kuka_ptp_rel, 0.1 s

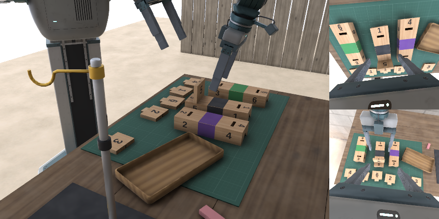R joints 103 -5 -88 99 -104 75 -112, 528 258 1057, 36 34 -87, 65 -76 -3, 104. L joints 110 51 -122 85 119 -80 71, 609 379 942, -18 -18 -97, 71 -71 0, 104. Torso joints 673. Camera 1365 -67 1278, -84 30 -45, 34 94 0

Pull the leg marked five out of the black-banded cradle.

L: PTP_REL {A1 -1.53, A2 0.02, A3 -0.17, A4 0.67, A5 -0.85, A6 1.78, A7 0.42}
